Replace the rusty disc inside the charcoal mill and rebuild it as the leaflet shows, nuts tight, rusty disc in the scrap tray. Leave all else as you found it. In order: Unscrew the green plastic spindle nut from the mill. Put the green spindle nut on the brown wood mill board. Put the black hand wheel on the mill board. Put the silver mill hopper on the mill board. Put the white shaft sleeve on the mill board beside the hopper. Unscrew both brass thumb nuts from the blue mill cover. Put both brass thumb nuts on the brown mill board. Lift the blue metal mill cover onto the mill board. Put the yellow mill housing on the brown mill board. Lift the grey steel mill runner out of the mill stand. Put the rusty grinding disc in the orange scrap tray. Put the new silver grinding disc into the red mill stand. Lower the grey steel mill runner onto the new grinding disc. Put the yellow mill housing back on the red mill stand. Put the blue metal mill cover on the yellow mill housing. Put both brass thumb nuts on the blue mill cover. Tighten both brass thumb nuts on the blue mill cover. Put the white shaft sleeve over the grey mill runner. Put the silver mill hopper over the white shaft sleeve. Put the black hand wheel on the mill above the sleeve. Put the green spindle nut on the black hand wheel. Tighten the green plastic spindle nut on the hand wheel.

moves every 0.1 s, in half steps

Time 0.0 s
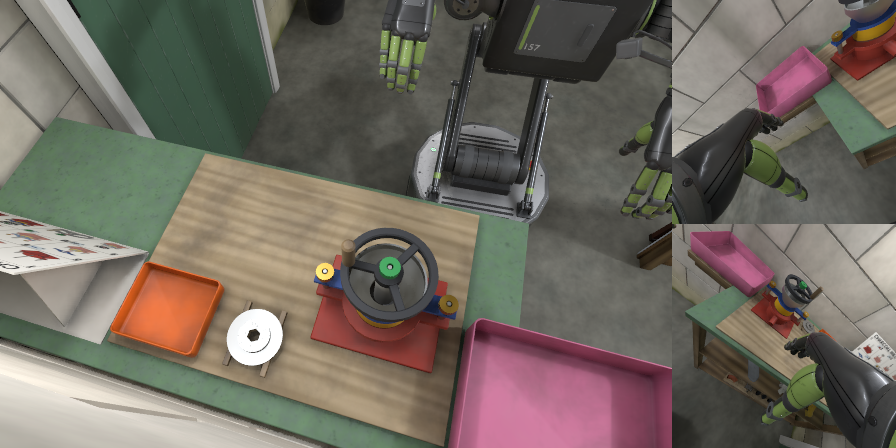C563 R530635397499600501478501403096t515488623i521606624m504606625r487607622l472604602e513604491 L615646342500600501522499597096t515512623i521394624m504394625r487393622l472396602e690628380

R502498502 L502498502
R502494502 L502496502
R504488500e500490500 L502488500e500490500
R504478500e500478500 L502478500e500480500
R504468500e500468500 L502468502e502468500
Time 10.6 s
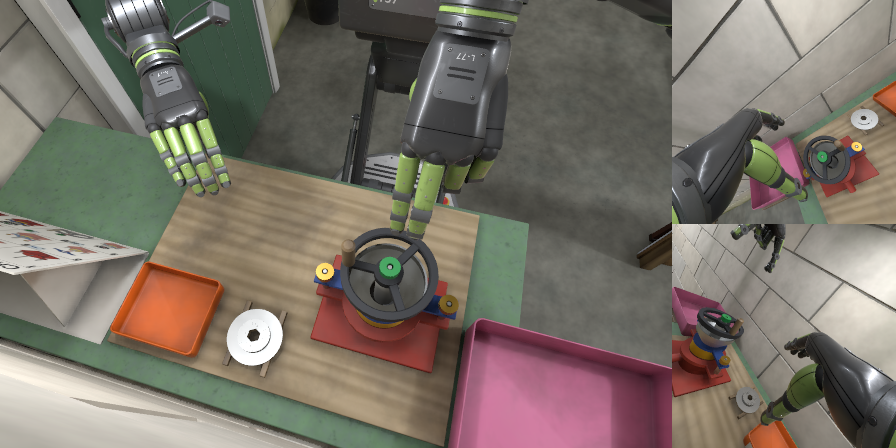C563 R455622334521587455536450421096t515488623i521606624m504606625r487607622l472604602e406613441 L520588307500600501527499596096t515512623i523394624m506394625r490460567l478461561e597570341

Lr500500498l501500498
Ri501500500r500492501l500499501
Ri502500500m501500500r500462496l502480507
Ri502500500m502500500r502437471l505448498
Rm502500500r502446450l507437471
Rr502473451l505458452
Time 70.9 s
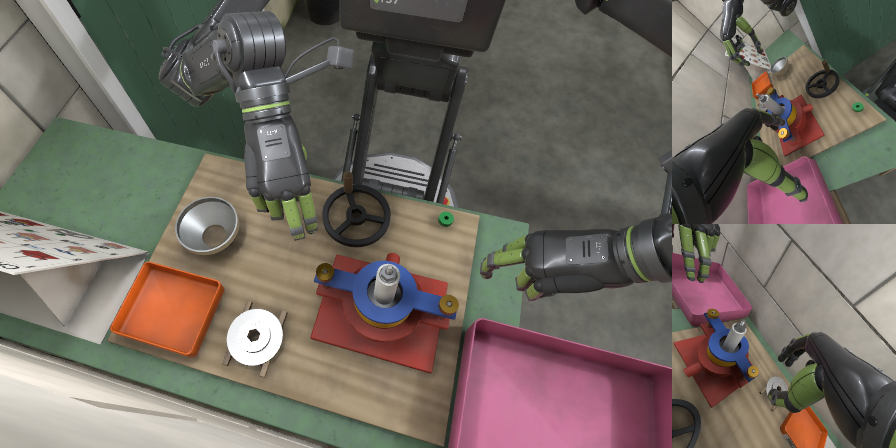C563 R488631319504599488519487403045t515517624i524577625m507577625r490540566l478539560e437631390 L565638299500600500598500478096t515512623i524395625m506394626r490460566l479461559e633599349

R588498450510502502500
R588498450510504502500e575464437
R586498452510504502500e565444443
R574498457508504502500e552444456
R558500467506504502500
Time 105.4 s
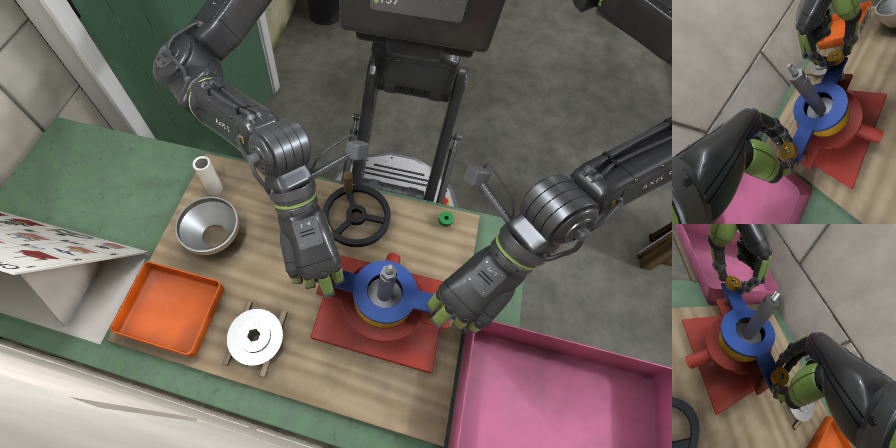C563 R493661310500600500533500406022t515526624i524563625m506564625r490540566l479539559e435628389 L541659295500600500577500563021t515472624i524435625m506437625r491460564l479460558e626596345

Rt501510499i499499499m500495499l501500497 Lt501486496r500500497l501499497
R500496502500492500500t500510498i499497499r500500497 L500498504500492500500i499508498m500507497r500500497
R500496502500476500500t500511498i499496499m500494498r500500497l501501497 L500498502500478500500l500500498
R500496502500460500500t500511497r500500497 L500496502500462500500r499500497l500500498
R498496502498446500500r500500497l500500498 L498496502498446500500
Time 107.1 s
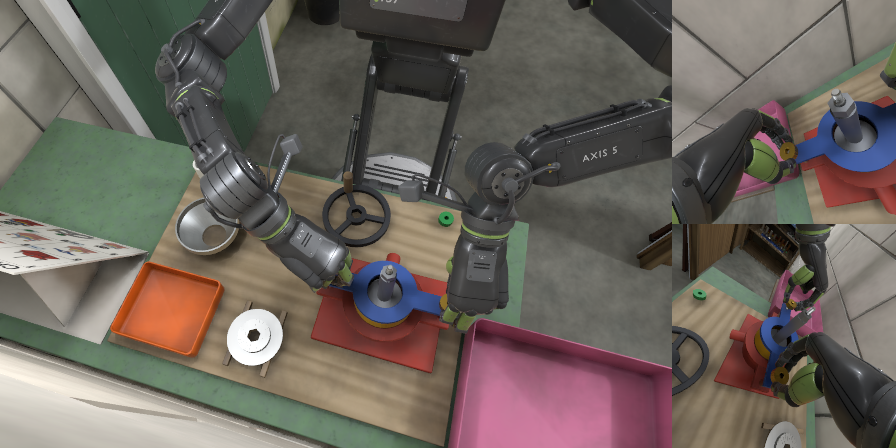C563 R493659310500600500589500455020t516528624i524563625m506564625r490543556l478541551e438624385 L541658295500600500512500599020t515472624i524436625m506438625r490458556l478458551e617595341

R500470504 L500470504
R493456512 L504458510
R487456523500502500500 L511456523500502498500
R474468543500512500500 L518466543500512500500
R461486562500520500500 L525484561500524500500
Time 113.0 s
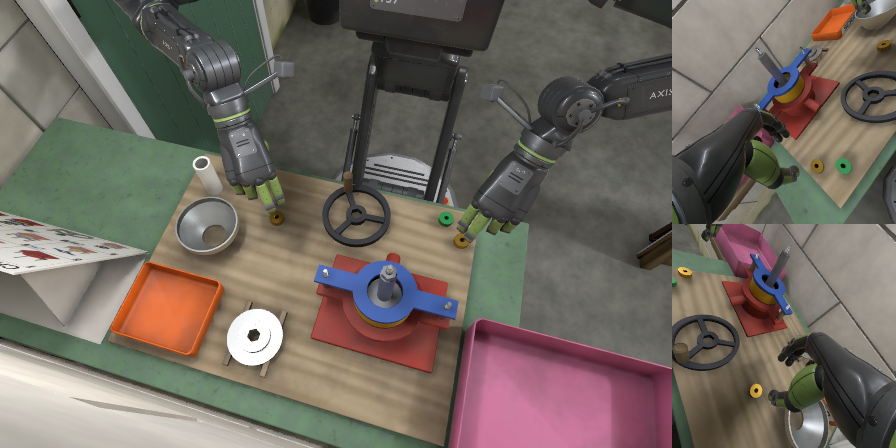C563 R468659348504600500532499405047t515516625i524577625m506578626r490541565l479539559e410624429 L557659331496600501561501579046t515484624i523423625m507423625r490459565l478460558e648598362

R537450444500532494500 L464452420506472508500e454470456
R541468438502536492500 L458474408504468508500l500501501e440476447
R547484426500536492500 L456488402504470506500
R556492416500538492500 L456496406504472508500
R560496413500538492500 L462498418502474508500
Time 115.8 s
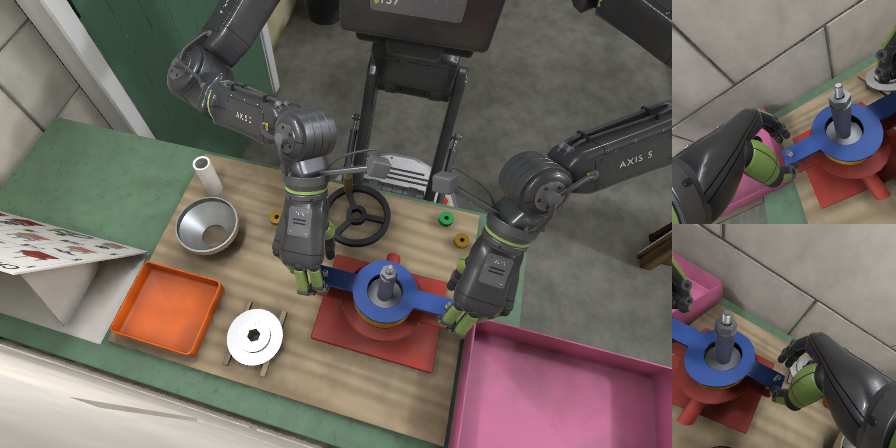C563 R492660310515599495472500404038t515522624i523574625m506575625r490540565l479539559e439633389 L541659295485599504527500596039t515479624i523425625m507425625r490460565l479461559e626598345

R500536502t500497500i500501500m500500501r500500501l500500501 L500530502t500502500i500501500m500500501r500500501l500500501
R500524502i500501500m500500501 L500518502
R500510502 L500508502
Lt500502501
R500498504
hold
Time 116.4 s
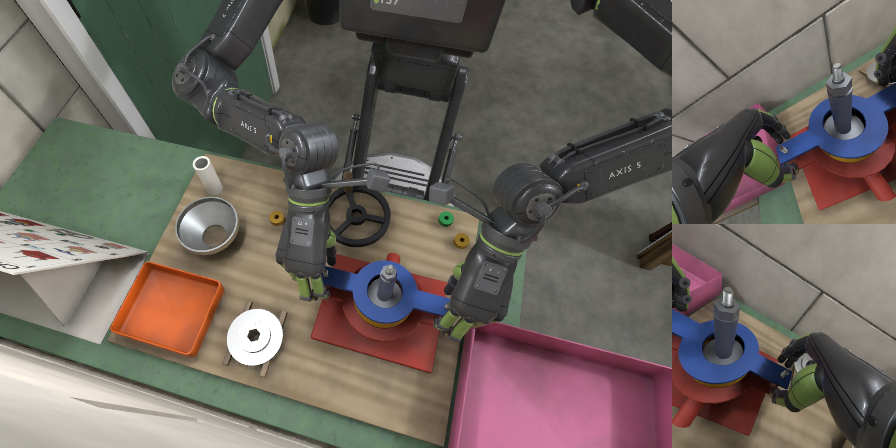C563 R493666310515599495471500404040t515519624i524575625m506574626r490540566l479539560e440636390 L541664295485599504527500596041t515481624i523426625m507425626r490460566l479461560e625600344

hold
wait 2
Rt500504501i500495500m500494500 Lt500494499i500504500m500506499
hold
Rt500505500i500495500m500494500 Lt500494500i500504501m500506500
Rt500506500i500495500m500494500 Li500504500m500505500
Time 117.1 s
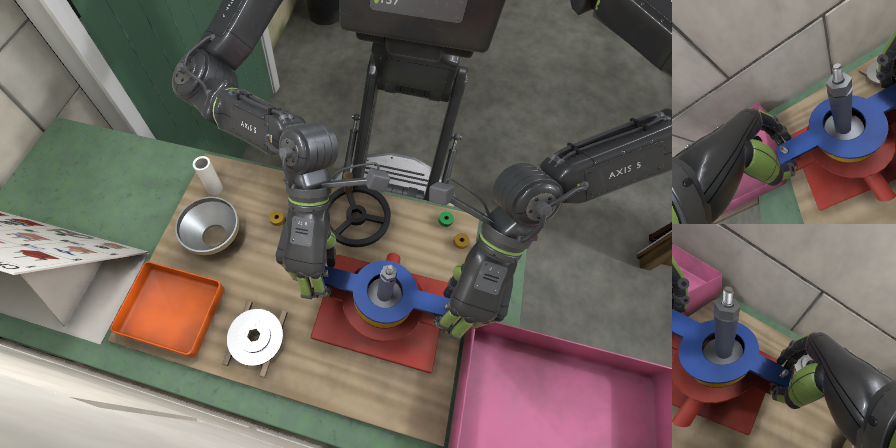C563 R492666310515599495471500404030t515524625i524569625m506568626r490540566l479539560e440636390 L541664295485599504527500596030t515475624i523430626m507431625r490460566l479461560e625600344

Rt500506500i500495500m500494500 Lt500497500i500505500m500505500
Rt499500500i500495500m500499499 Lt500499500i500506500m500500499
Rt500503499i500499500m500497499 Li500501500m500501500
Rt500509498i500497499m500495498r500500499l500500499 Lt500493499i500502499m499504499r500500499l500500499
Rt501516496i499495498m499492497r500500497l501500497 Lt501487497i499505498m499507498r500500497l501500497
Rt501518495i499493498m499490497 Lt501483496i499508498m499509497
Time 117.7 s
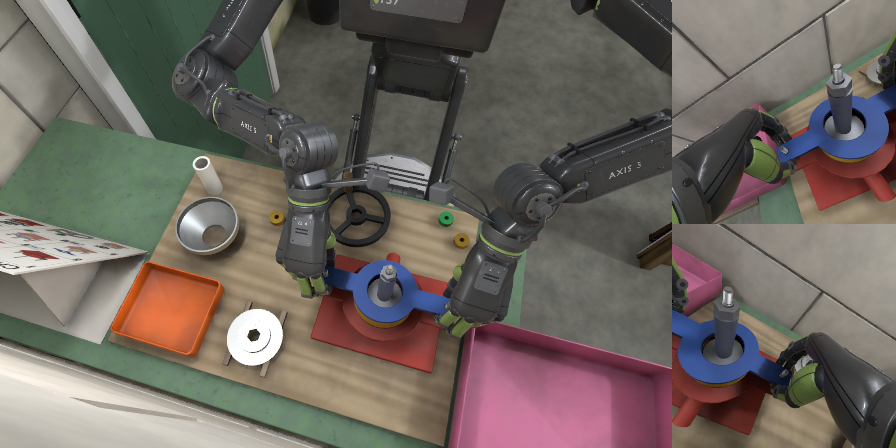C563 R492666310515599495471500404026t515526625i524566625m506566626r490540564l479539558e440636390 L541664295485599504527500596026t515474624i524433625m506433626r490460564l479461558e625600344

Ri499493498r500500497l501501497 Lr500500497
Rr500500497l501500497 Li499508498m500509497r500500497l501500497
Rm500490496r500500497
Rr500500497l500500498 Lr500500497
Lr500500497l500500498
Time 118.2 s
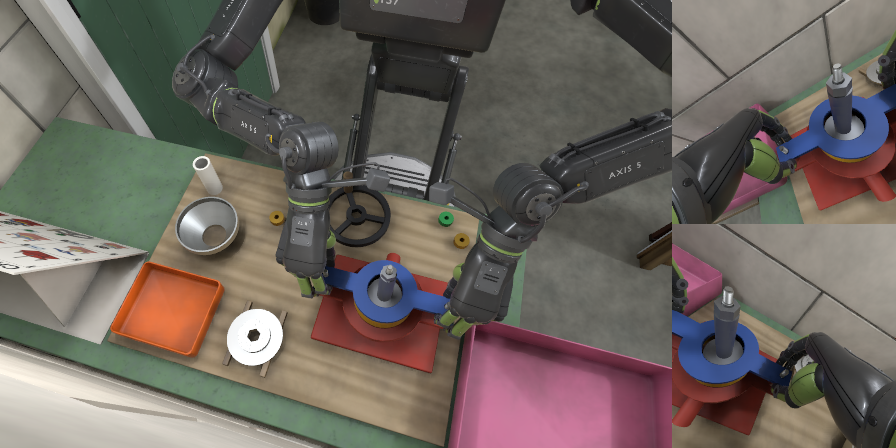C563 R492666310515599495471500404025t515526624i524566625m506566626r491540560l479539554e440636390 L541664295485599504527500596025t515473624i523433625m506433625r490460560l480461554e625600344

R500496502r500501497l500501498 L498496504
R500488502 L498490504r500499497l500499498
R500480502 L500480504
R500474504i499493498r499501498l500501499 L500472504
R500472504 L500472504r499499499l500499499
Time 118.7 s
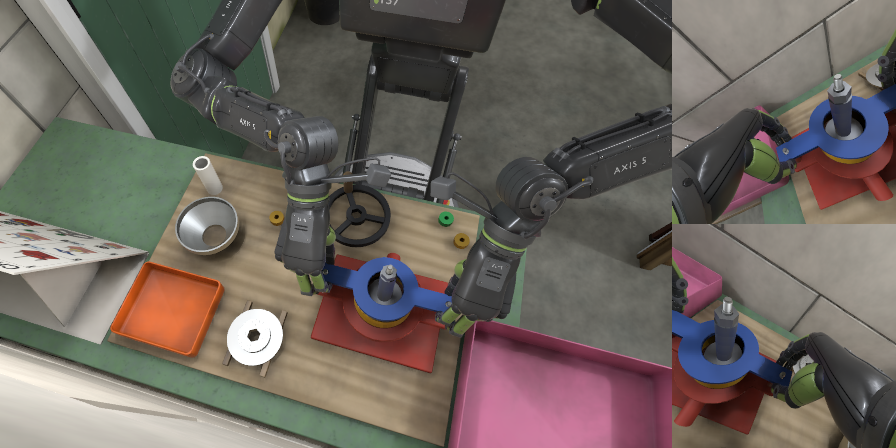C563 R493662310515599495471500404025t515526624i524566625m507566626r490541557l479541552e440635390 L541660295485599504527500596025t515473624i523433625m506433626r490459557l479460552e626599344

R498470502 L500472502
R500472502r500502499l500501499 L500474502
R500482504 L500482502r500499499l500499499
hold
hold
hold
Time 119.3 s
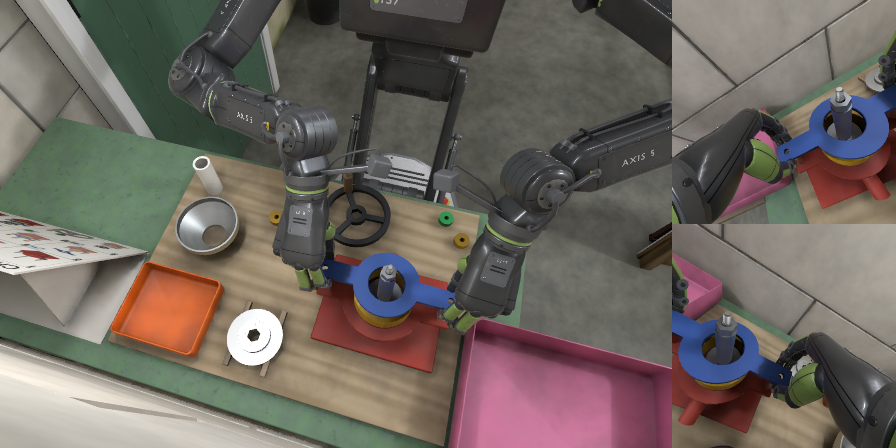C563 R493658310515599495471500404025t515526624i524566625m507566626r490543556l478542551e440633388 L541657295485599504527500596025t515473624i523433625m506433626r490458556l478458551e626597345

hold
hold
R498498502
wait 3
R498476504 L500476504e498484500
R498452504e497474488 L500452504e498472500
R500428504e499460480 L500428502
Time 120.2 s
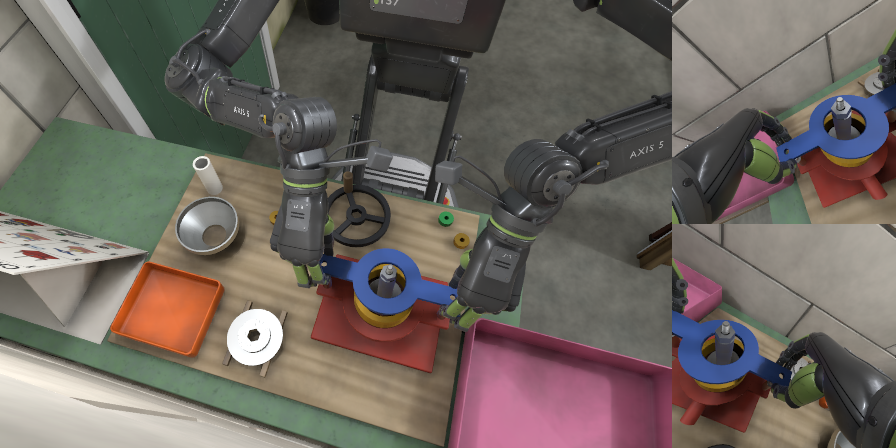C563 R492652310515599495471500404025t515526624i524566625m507566626r490543556l478542551e439631387 L541650295485599504527500596025t515473625i523433625m506433626r490458556l478458551e626594345

R498414504 L500414502
R498414506 L500414504
R497424512 L498422510
R493446532 L495446532
R488470556 L490470556498500498500
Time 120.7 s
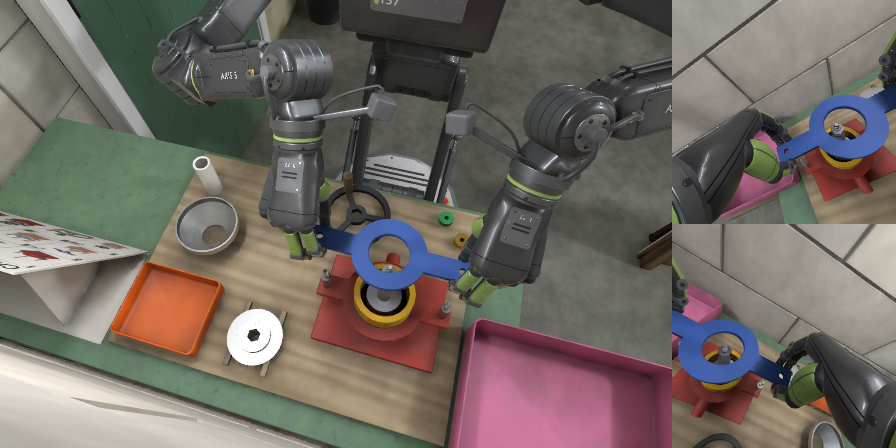C563 R492634314515599495471500404025t515526624i524566625m507566626r490543556l478542551e439621383 L540632300485599504527500596025t515473624i523433625m506433626r490458556l478458551e627586346

R482488583 L484488581e502484504
R479498601 L482496599e498486502
R477510609e450512554 L481508607e494492498
R477524607e441500563 L481522607e486498493
R480544599e445506570 L482542599e479508487
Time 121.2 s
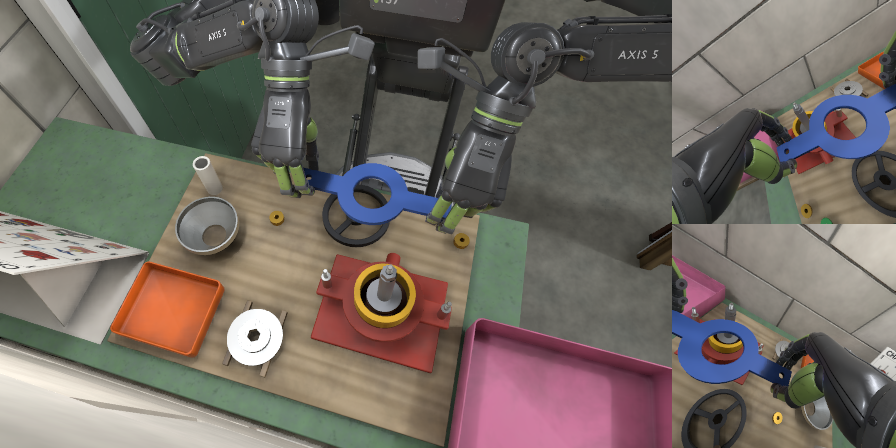C563 R486637340515599494471499404025t516526624i524566625m507566626r490543556l478542551e426623396 L535635326485599503527501596025t515473625i524433625m507433626r490458556l478458551e626584346

R482562587e455522574 L484560587502500500500e471520481
R485582569 L489580570e469538479
R490594554 L492594552e469552479
R494604534 L494604534e471564483
R497608518 L499608520e479568487
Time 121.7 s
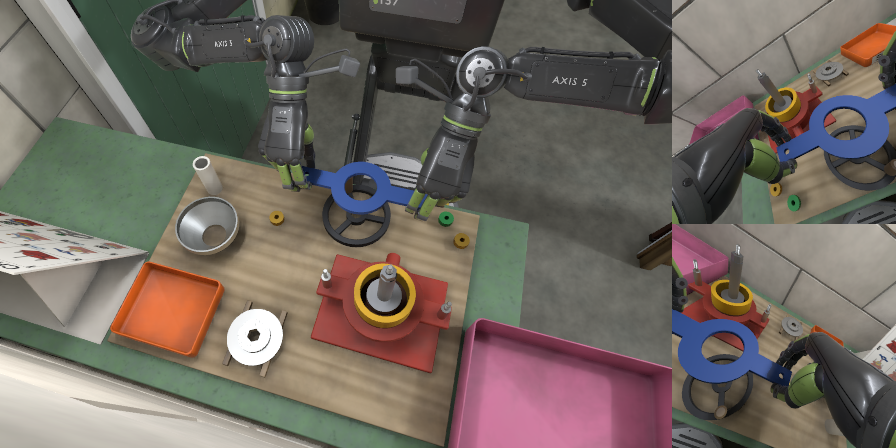C563 R484661355516599495471500404025t515526624i524566625m507566626r490543556l478542551e418632415 L532659340486599504527500596025t515473625i523433625m506433626r490458556l478458551e619594341

R500608508e508546554 L502606510e486568493
R500602504 L502602504500500502500e490566500
R500590502 L502588502e492554502
R500570502 L502572502
R500548502 L502548502
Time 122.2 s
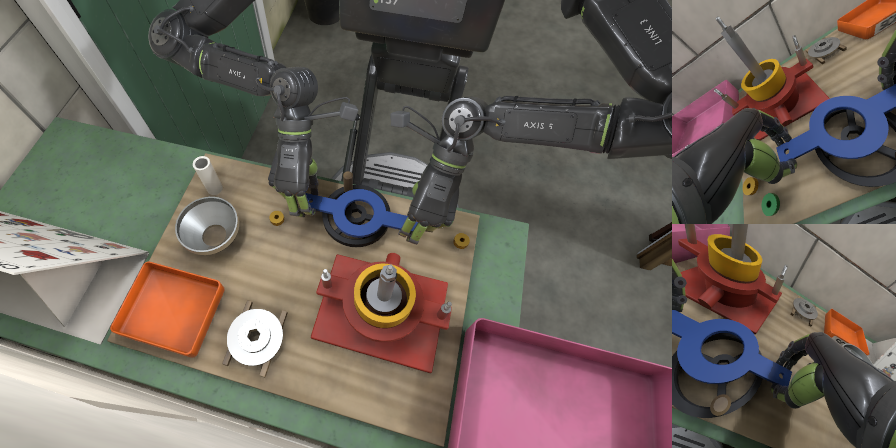C563 R483684355516599495471500404025t515526624i524566625m507566626r490543556l478542551e420642426 L532682341485599504527500596025t515473625i523433625m506433626r490458556l478458551e616610341

R502536502 L502536502
R500528500 L502528502
R500524500 L502524502
R500512500 L502514502
hold
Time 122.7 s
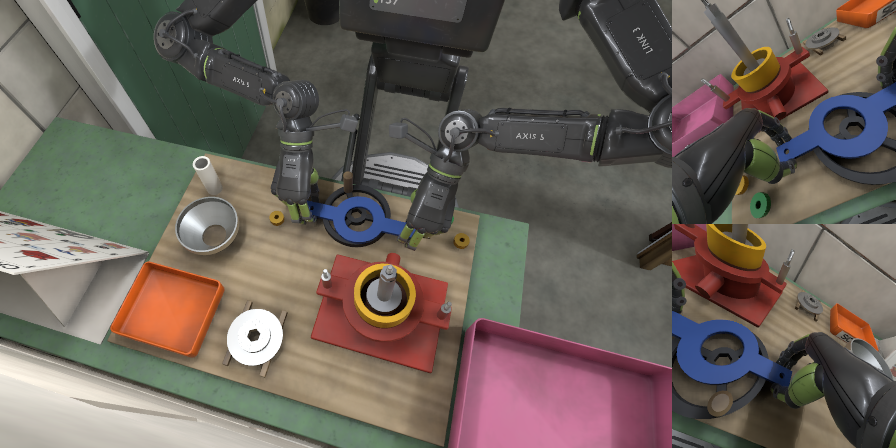C563 R483689355516599495471500404025t515526624i524566625m507566626r490543556l478542551e421644428 L532688341485599504527500596025t516473625i523433625m506433626r490458556l478458551e615615342

Rt502517496m499491497
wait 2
Rt501509498i499497499m500495498 Lt500492498i500504499m500504499
R502496502t500500499i500499500m501500500 L502492500t499500500i500501500m500501500
R502480502t500498500i500502500m500502500 L502474500t500502500i500498500m500498500
R502458502t500496500i500504500m500504500 L502454502t500504500i500496500m500496500e504470496
R500430502496496502500t500493500i500509500m500509499r500499502l500499501 L500426502t500508500i500490500m500490500r500501502l500501501e502450494
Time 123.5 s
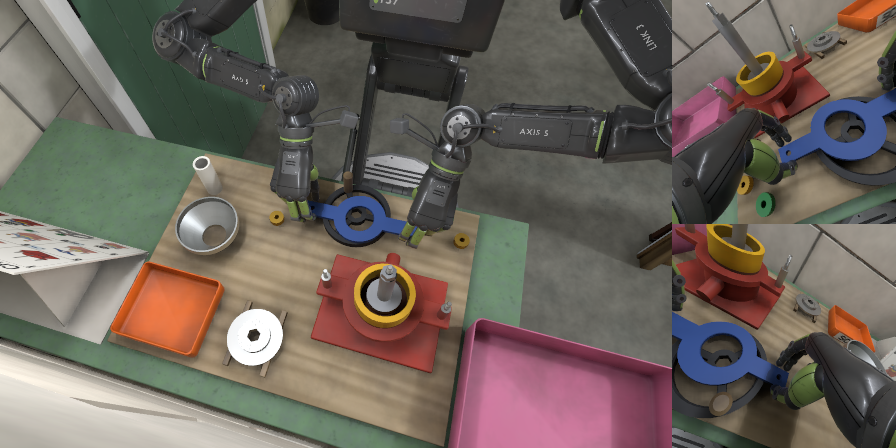C563 R483685355516599495471500404030t515523624i524568625m506568626r490543556l478542551e420643427 L532683341485599504527501596030t515476625i524431625m507431626r490458556l478458551e616612341

R502412504492490504500t500494500i500507500r500497503l501497503 L500404502500502498500i500492500m500492500r500503503l500502505e508436494
R506402500490488504500t500497500m500505500r500499505l501498505 L504392498500504496500t500505500r500501506l500501504e510430500
R510398492488486503500r500499504l500499503 L508392492498504496500i500499500r500501504l501502504
R519406477486484503500l500500502 L517394481498504496500r500500503l501501504
R530420465484482505500m500499500r500500502l500500502 L527402467498506494500r500500502l501501504e545434524
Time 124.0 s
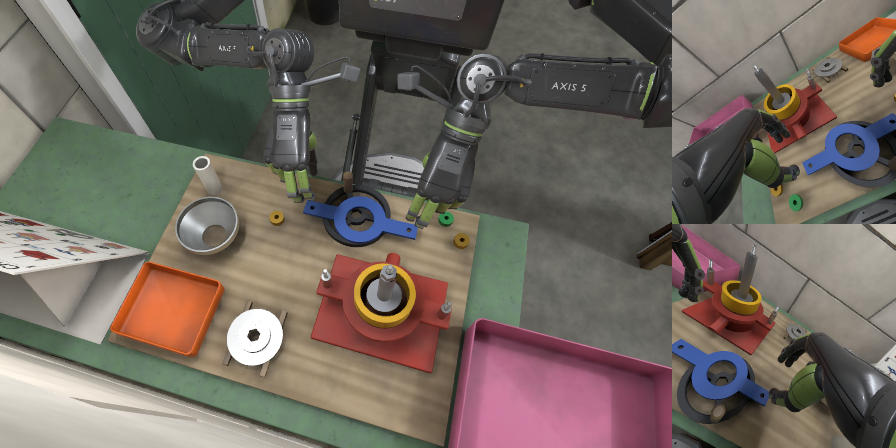C563 R485661353514598487482489402042t515518624i524575625m507576626r490541561l478539555e418635420 L534656338488599503529501596045t515483625i524423625m507423626r490460562l479461556e620594342

R536440458480480505500r500500502e512490450 L540416450498508494500r500500502e557444535
R540462454476476507500r500500502e512494464 L551432436498510492500r500500502
R544478446476474507500r500500502l500500502 L559452427496510492500r500500502l500500501
R551486436476474505500r500500502 L564472419496510492500t500499500r500500502
R555494428474476505500r500500502 L566488415498510492500
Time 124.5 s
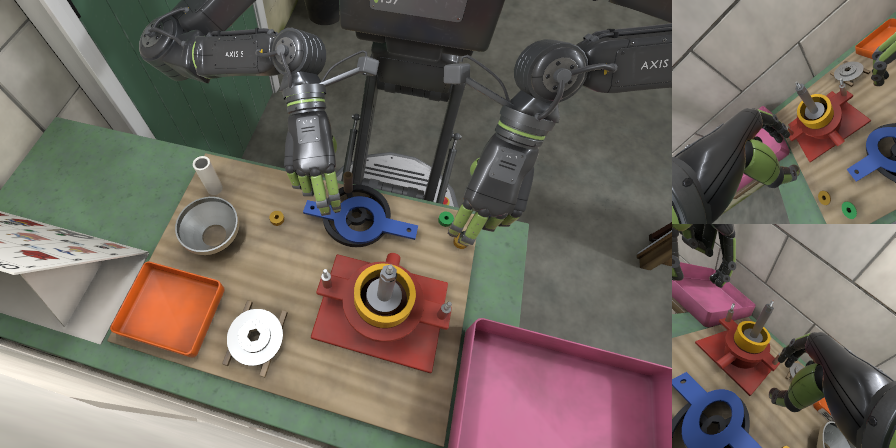C563 R496651338513595470505469405042t515518624i524575625m507575626r490541564l478539558e423635409 L548640321494600502537500593045t515483625i524423625m507423626r490460565l479461559e636586352

R555498426474476507500l501500501 L566494415496508494500
R553502432476476507500r500499501 L559498425496508494500
R545502440476476505500 L553498434496508494500
R534512455482482503500 L538496452
R523522469488490501500e519512489 L525496469498502496500
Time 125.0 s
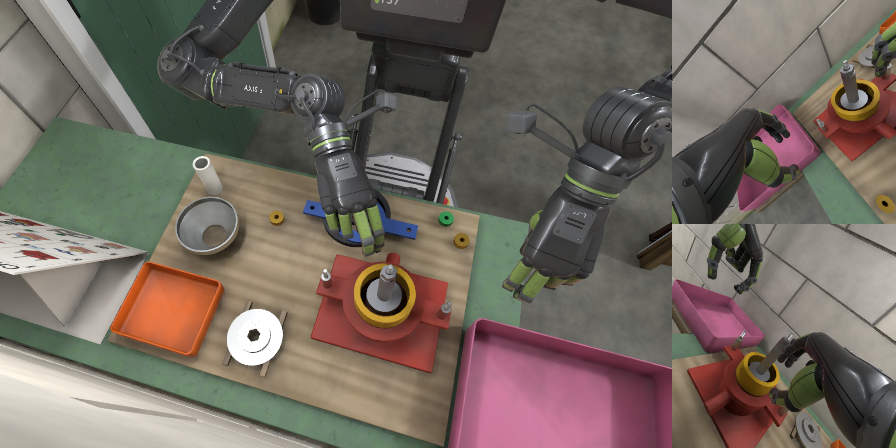C563 R510652319515588454526452416042t515518624i524575625m507575626r490540566l479539559e431638401 L563640301499600500544500590044t515482625i524423625m507423626r490460566l479461560e643589357

R513530485e512512497 L511498488
R504528494 L502498498
R500518500
hold
hold
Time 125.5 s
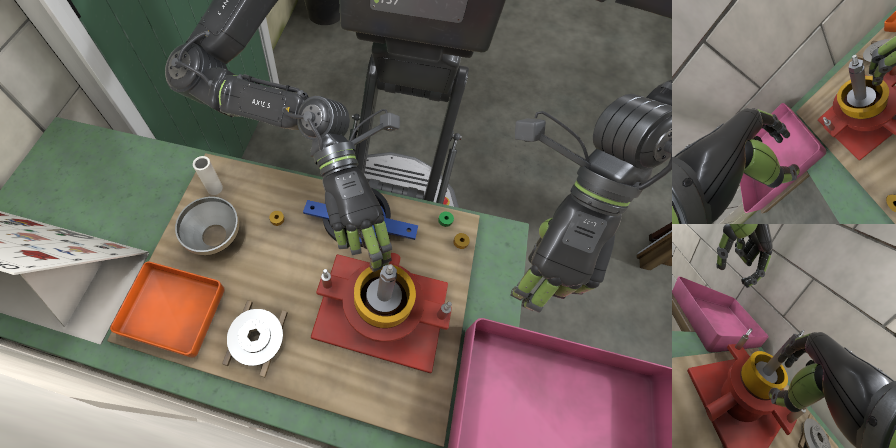C563 R512658317516587452528450418042t515518624i524575625m507575626r490540566l479539559e433641401 L565640299500600500544500590044t515482625i524423625m507423626r490460566l479461560e643589358

hold
hold
R502508494t500505500i500496500m500494500
R507522486
R507536488t500505500i500496500m500494500
R502542496t500504500i500496500m500496500
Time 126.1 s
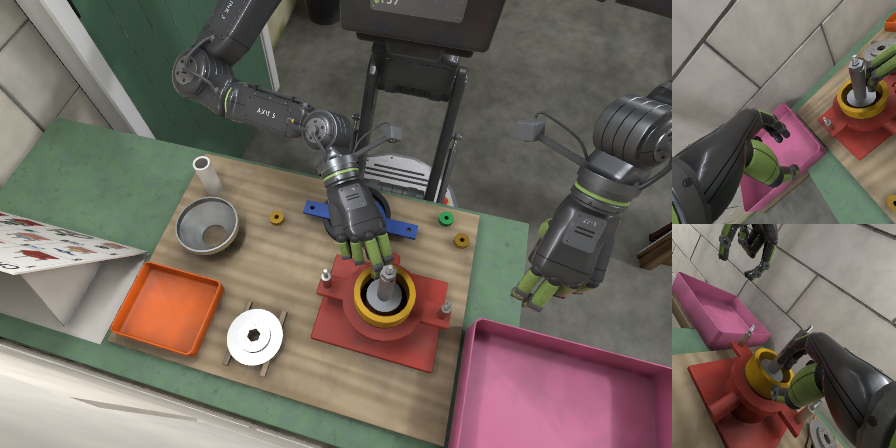C563 R513664314516587453528450418031t515523624i524571625m507568625r490540566l479539559e435643400 L565640299500600500544500590044t515482625i524423625m507423626r490460566l479461560e643589357

R500536500t500504500i500496500
R498524502i500496500
R498512502t500504499i500499500m500497499
Rt499500500m500499500
Rt500506499i500498500m500497499r500500499
Rt500499500i500501500m500501500r500501500
Ri500499500
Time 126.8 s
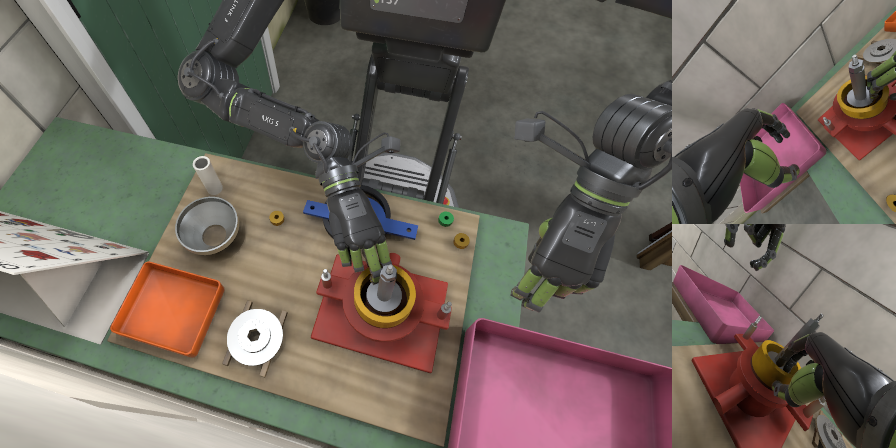C563 R513669314516587452528450418023t515528624i524567625m507566625r490541566l479539559e436646402 L565640299500600500544500590044t515482625i524423625m507423626r490460566l479461560e643589357

Rr500500501
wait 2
Rt500504500i500496500m500495500
hold
Ri500496500m500495500
Rt500503500i500496500m500495500
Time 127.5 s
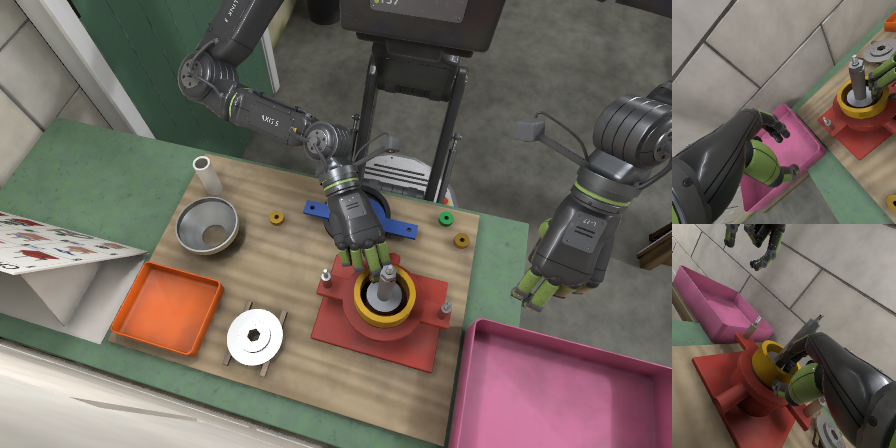C563 R513669314516587452528450418016t515531624i524562625m507561625r490540566l479539559e436646402 L565640299500600500544500590044t515482625i524423625m507423626r490460566l479461560e643589357

Rt500503500i500496500m500495500
Ri500496500m500495500
Rt500503500i500496500m500499500
Rt500499500i500495500
Rt500504499i499498499m499496498r500500499
Rt501511497i499496498m499492497r500500497l500500498
R500498504t501514496i499495498m499492497
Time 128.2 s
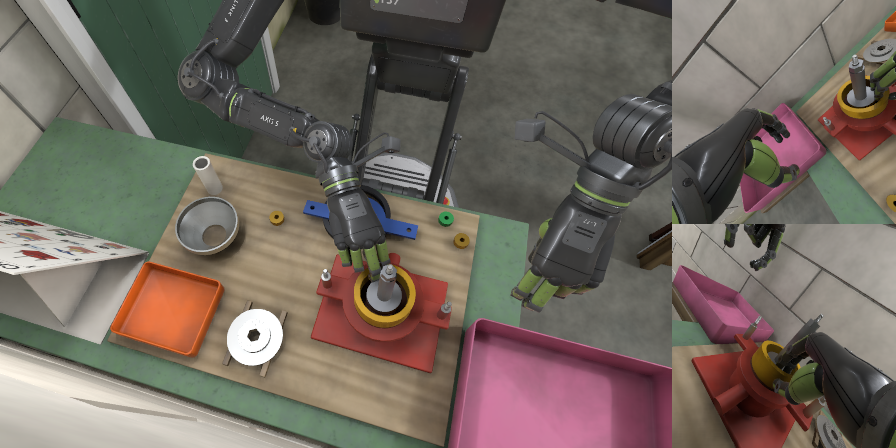C563 R513669314516587453528450418009t515533624i523557625m506557625r490540565l479539559e436646402 L565640299500600500544500590044t515482625i524423625m507423626r490460566l479461560e643589357

Ri499495498r500500497l501500497
Rt501513496i499494498m500492497r500500497
Ri499493498m500491496l501500498
Rt501514496r500500497l500500498
Rl500500498
Rt502515495r500500497l500500498
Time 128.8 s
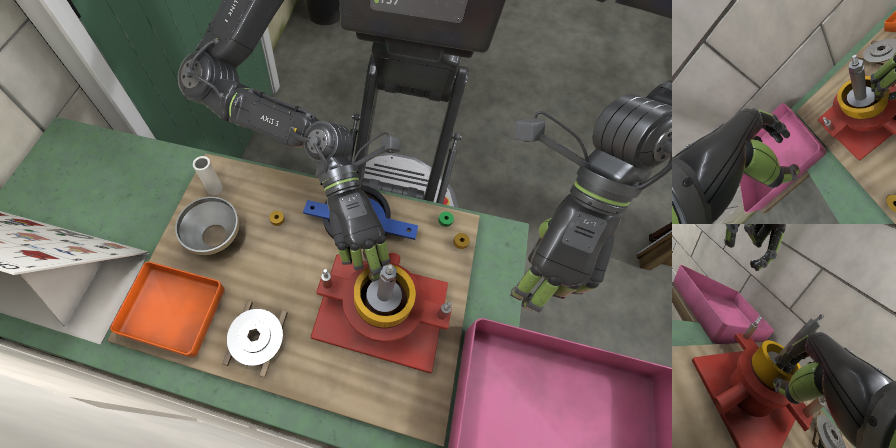C563 R513669314516587453528450418007t515535624i524557625m507556626r491540560l479539554e436646402 L565640299500600500544500590044t515482625i524423625m507423626r490460566l479461560e643589357

R498490502i498493497r500501497l500501498 Lt500497500i500501500m500502500
R498478502l500501498 Lt500492499i500504500m500504499r500500499l500500499
R498458502t502516495i498492497m498491496r499501498 Lt500497499i500502499m500502499r500499500l501500500
R500440504t502518494m498490495r499501499l500501499 Lt500492499i500505500m500505499r500499499l500499499
R500428504t502518493i499491496e489462475 Lt500499500i500501500m500501500r500500501l500500501
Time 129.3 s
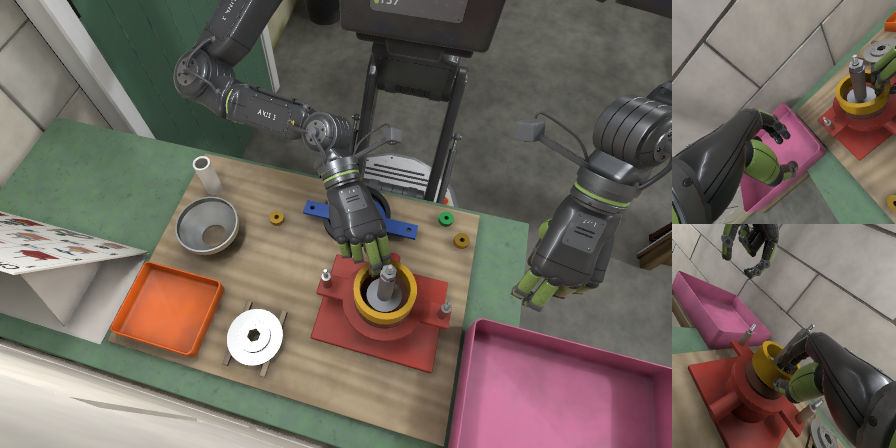C563 R513662314516587453528450418007t515535624i523557625m506556626r490541557l479541552e435643400 L565640299500600500544500590035t515477624i524427625m507427625r490459565l479461559e643589358

R498424504r500502499l500501499 Lt500493499i500504500m500503499r500500499l500500499
R498426504 Lt500504501i500500501m500500501r500500501l500500501
R498426504 Li500499500
R500426504 Li500499500m500499501r500500501
R500426504
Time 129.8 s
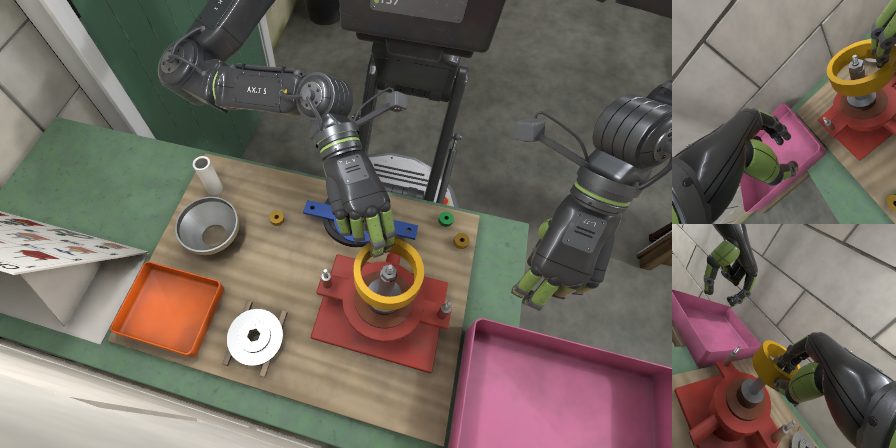C563 R513643314516587453527450418007t515535624i523557625m506556626r490543556l478542551e433633394 L565640299500600500544500590035t515478625i524428625m507428626r490460566l478461560e643589358

R498426504e497458478
R496428504e495454480
R484440509
R465460520
R443478531
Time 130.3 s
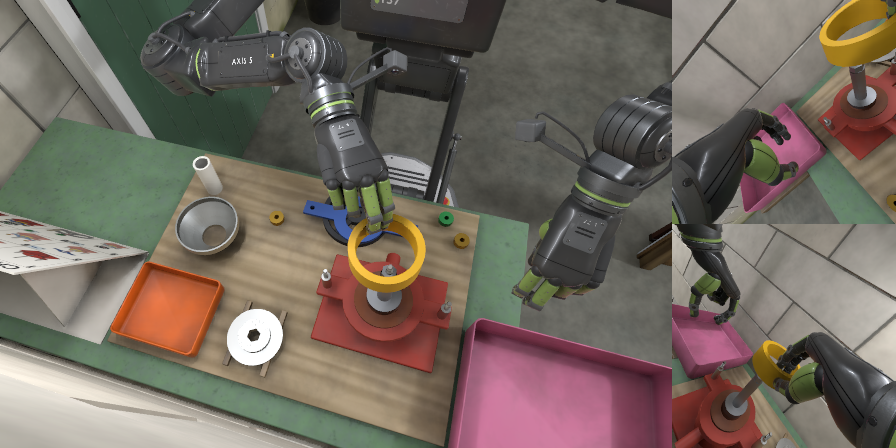C563 R509627316516587453528450418007t515535624i523557625m506556626r490543556l478542551e430624392 L565640299500600500544500590035t515478625i524428625m507428626r490460566l478461560e643589358

R422490541
R408496548
R404498550
R406498550e435472607
R406500550
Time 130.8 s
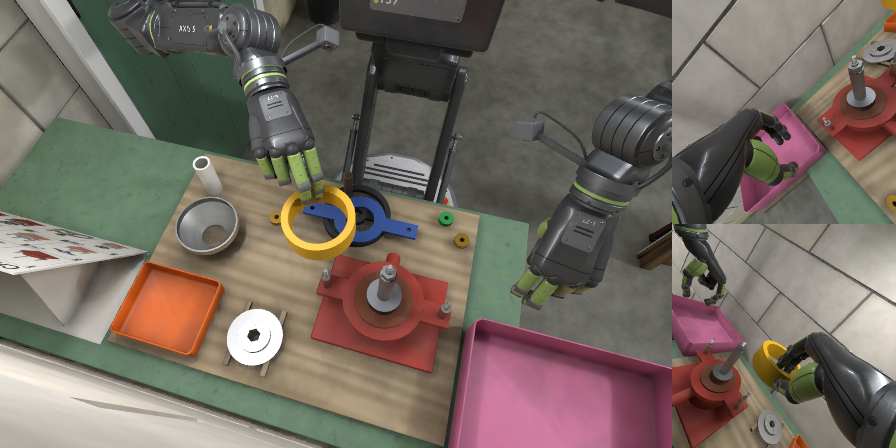C563 R486626327516587453527450418007t515535624i523557625m506556626r490543556l478542551e413619415 L565640299500600500544500590035t515478625i524428625m507428626r490460566l478461560e643589358

R416510544t501518493i498492497m500489494 L500498502
R430530537
R453556524500498498500 L492496502
R473580513 L476492503e485488487
R488596505 L456488506e469482477
